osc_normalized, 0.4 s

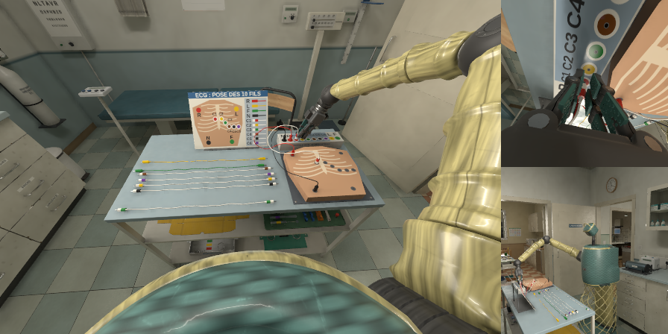R 837 -392 913, 3 38 -92, -100 7 0, 14. Base. Head -8 47. Camera 129 -12 1456, 68 -9 -73, -14 -99 0

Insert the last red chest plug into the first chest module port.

[-0.006, 0.007, -0.047, 0.000, 0.000, 0.000, 1.00, 0.000, 0.000, 0.000, 0.000, 0.000]
